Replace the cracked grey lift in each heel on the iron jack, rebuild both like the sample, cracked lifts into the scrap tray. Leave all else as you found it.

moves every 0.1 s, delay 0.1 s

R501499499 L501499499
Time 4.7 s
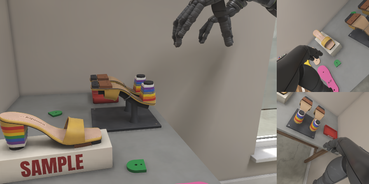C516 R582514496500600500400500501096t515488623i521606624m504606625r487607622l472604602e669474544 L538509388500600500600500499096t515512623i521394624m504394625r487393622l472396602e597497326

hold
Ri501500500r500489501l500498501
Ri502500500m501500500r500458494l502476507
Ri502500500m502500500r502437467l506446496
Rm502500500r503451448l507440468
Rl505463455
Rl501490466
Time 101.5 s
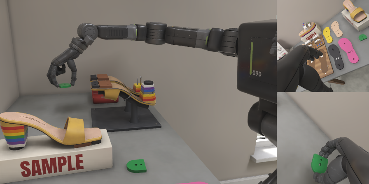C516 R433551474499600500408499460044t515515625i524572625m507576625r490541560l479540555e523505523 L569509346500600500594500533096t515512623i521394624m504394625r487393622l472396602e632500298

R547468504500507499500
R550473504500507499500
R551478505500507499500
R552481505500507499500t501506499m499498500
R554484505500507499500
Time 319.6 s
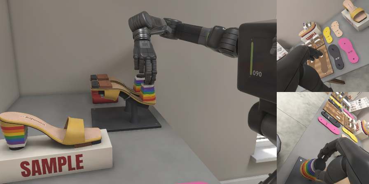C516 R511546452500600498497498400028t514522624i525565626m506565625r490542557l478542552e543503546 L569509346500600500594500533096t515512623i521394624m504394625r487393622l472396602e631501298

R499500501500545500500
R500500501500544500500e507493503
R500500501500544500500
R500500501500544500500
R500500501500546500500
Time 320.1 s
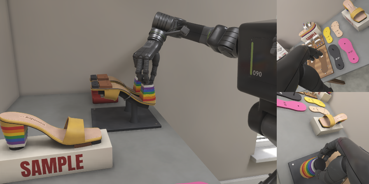C516 R510546453499600499427498432028t513523624i525565626m506566625r490543556l478542551e545500548 L569509346500600500594500533096t515512623i521394624m504394625r487393622l472396602e631501298

R500500501500548500500t504513498
R500500501500552500500
R501500501501554500500
R501500501501557500500e467470441
R501500500501557499500e473471439
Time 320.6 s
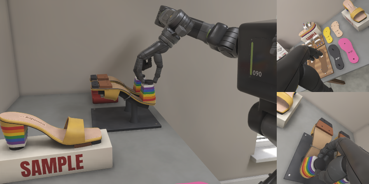C516 R510546453498600499401498516028t515523625i525565626m506566625r490543556l478542551e531488528 L569509346500600500594500533096t515512623i521394624m504394625r487393622l472396602e631501298

R502500500501550499500e484470446
R502500500501539500500e493473458
R502499500501523500500i498491498e499480475
R501498500
R501497500e504490496
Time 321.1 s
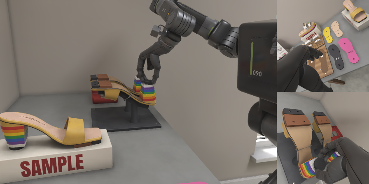C516 R510546453497600501426497567028t515523625i524565626m506566625r490543556l478542551e527477511 L569509346500600500594500533096t515512623i521394624m504394625r487393622l472396602e631501298

R501497500e505490497
Re504492498
hold
hold
hold
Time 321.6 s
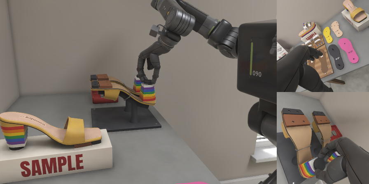C516 R510546453498600502426498567029t515523625i524566627m506567626r490543556l478542551e529474510 L569509346500600500594500533096t515512623i521394624m504394625r487393622l472396602e631501298

Rt501506499i499495499m500497499
Rt500501500i500499500m500499500
Rt500499500i500501500m500501500
Rt500498500i500501500m500501500
Rt500498500i500502500m500502500
Rt500497500i500502500m500502500
Rt501493500i499511499m500508499r500499502l501498502
Rt501496500i499508499m500507499r500498506l500499503
Rt500499500r500500505l501498505
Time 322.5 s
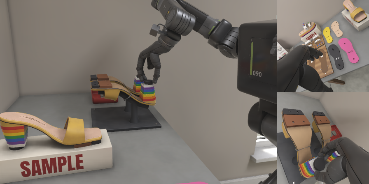C516 R510545453498600501426498567042t515517625i524574626m506574626r490542558l478541552e529474510 L569509346500600500594500533096t515512623i521394624m504394625r487393622l472396602e631501298

Ri500500499m501501500r500499503l500499504
R501499501500493500500r500500502
R501500501500479500500r500500502l500500502
R500500501500464500500r500500502
R500500502500452500500r500500502l501500502e516518550
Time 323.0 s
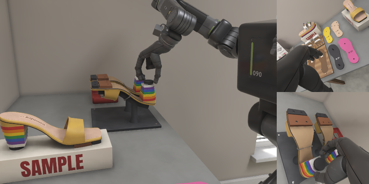C516 R511546453498600502418498557044t515517625i524576625m507576625r490541563l478540557e529475513 L569509346500600500594500533096t515512623i521394624m504394625r487393622l472396602e631501298

R501500502500446500500
R501500502499444500500r500500502
R501500501499446500500r500499501e530538554
R500500501500449500500r500499501
R500499500500452500500
